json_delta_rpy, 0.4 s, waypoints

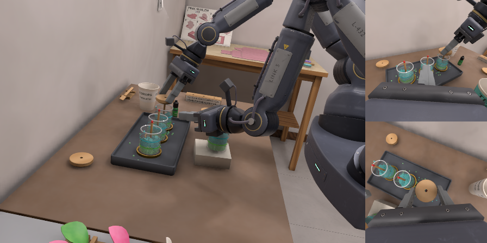R 608 -159 126, 41 24 -88, 50 -87 0, 58. L 531 -15 126, 84 -48 -27, -50 -87 -1, 0. Base. Camera 454 824 462, 9 -92 -39, -98 -14 12

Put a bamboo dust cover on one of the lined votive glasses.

{"right": {"position": {"x": 0.6, "y": 0.1, "z": -3.5}, "grip": 0.47}, "left": {"position": {"x": 0.1, "y": 0.0, "z": -0.1}}, "base": {"forward": 0.1, "left": -0.1, "turn_left": 0.0}}
